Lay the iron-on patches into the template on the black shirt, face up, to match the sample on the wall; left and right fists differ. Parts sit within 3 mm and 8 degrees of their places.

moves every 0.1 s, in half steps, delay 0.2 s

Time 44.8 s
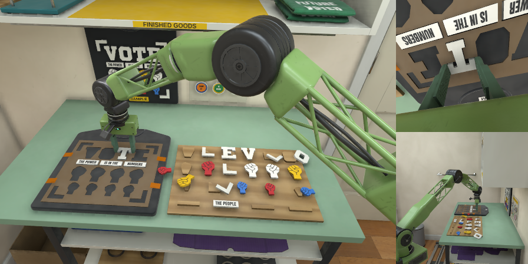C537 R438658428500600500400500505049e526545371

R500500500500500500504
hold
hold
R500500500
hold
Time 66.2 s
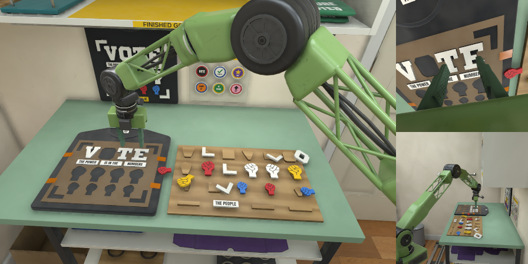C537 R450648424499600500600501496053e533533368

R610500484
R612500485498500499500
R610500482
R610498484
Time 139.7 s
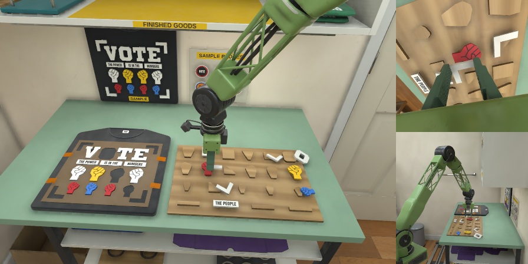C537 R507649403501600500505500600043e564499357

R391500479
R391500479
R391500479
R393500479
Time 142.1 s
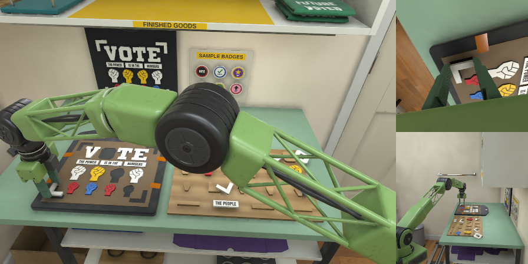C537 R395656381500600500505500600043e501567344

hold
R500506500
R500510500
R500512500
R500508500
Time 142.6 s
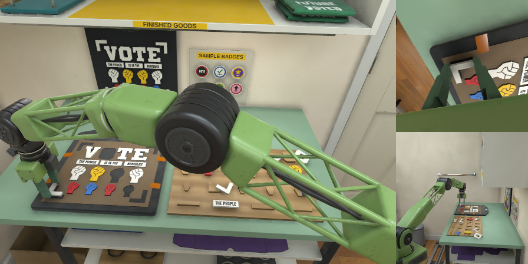C537 R395656381500600500505500600043e501567344

R500508500
hold
R500502500
hold
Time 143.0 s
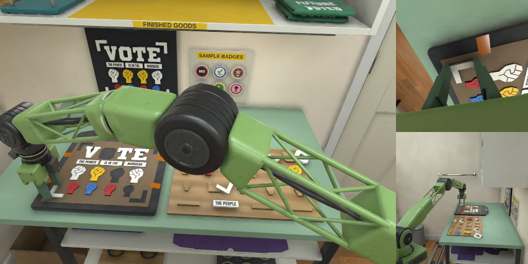C537 R395658381500600500505500600043e501568344

hold
R500500500500500500504
hold
hold
R498500499
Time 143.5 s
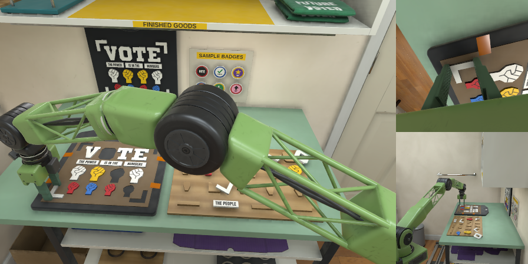C537 R395658381500600500505500600046e501568344

hold
R500500500
hold
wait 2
R500488500
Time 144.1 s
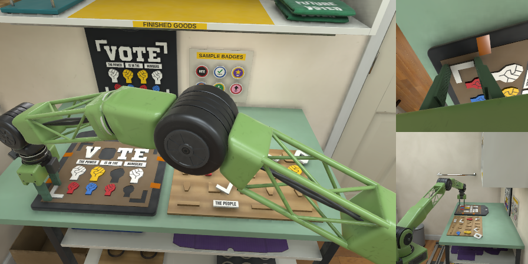C537 R395658381500600500505500600047e501568344

R502476501
R510466501500506500500
R522466503500514500506
R544470505500522500500
R565476508500528500500
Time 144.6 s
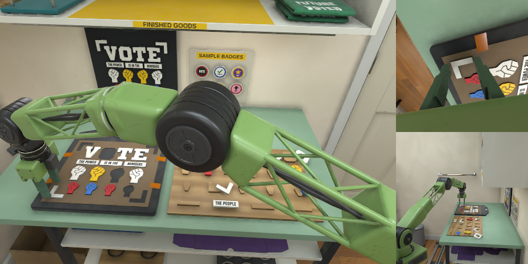C537 R396654381500600500507500600047e502565344

R585482510500530500500
R600488510500530500500
R607494512500530500500
R608498511500530500500
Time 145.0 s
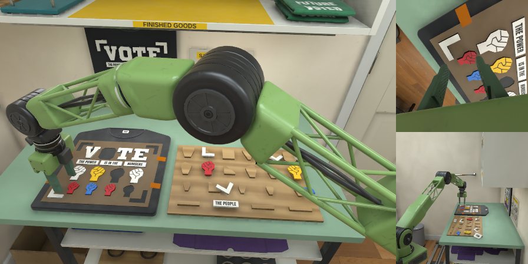C537 R411649383500600500528500596053e514542344

R605500512500530500500
R605498512499530497500
R605498512499530497500
R605500512500530500500
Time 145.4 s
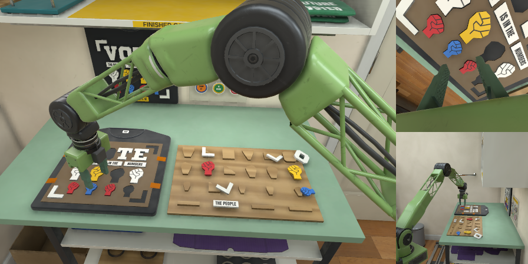C537 R431648385499600501547500588053e525529345

R605498512500528500500
R605500512499530497500
R607500512499530497500
R605498512500530500500
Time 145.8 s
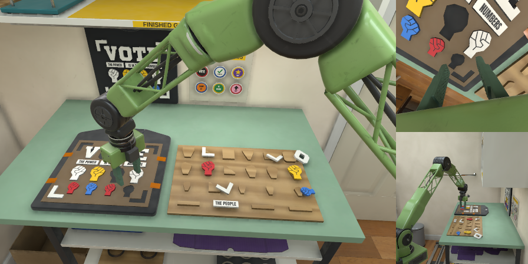C537 R457648388499600500567500574053e540513348

R605498512500530500500
R605500512501530498500
R605500512501530498500
R605500512498530499500
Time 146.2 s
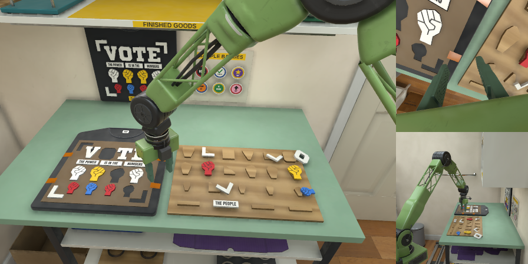C537 R479648391499600500582501557053e553503349

R607500512498528499500
R607500512501528498500
R605500512501530498500
R603502511501530498500
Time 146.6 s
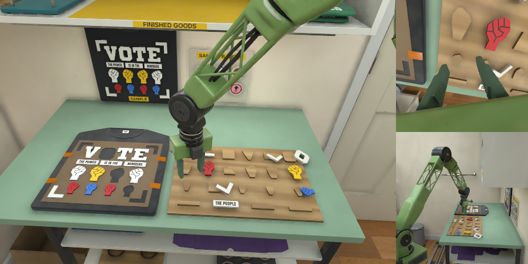C537 R502648393499600500592501538053e565495352

R593506510500530500500
R579508508500530500500
R560508508499526497500
R542508505499522497500
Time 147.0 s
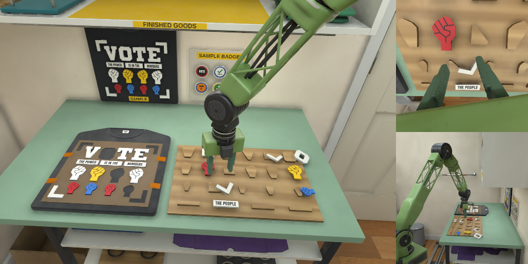C537 R523649395499600500599501516053e575490354

R527506502500518500500
R515502500500512500500
R506502500
hold
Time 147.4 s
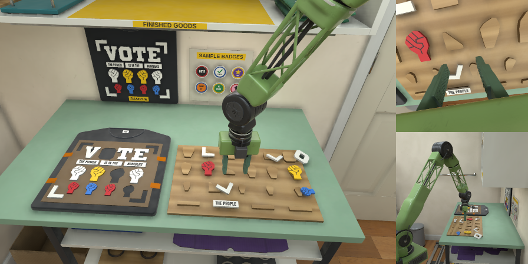C537 R531651396500600500600500502053e578489356

hold
hold
B497498499
B487493495
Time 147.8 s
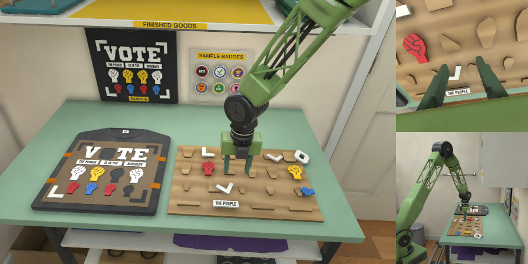C537 R532651396500600500600500500053e578489356

B473485490
B461477486
B454472483
B451470482
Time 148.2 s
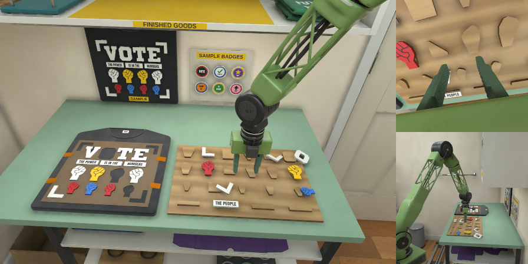C537 R546651399500600500600500497053e591489357

B453470482
B460473485
B471480489
B484489493
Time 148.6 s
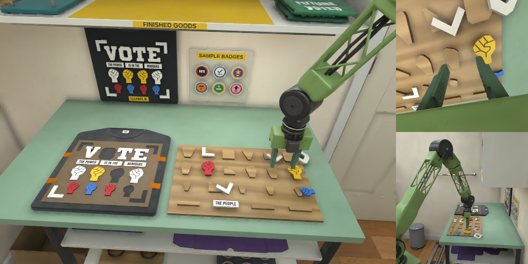C537 R573651404500600500600500493053e613489360

hold
hold
hold
hold
